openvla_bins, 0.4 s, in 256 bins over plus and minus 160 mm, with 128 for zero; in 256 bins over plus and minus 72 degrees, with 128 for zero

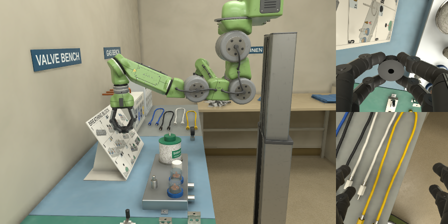R 197 -127 1882, -12 74 66, 95 -10 28, 119, tips 19 -68 146, 18 67 147, -18 67 147, -18 -67 146. L -179 67 1058, 3 96 27, 99 -6 8, 15, tips 19 14 145, 18 -17 146, -18 -16 145, -18 13 146. Base. Camera 1407, -3 -97 -25

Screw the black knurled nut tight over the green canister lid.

128 128 129 128 128 128 240 128 128 128 128 128 128 128 128 128 128 128 128 128 127 129 128 128 128 1 128 128 128 128 129 127 128 128 128 128 128 128 58 65 128
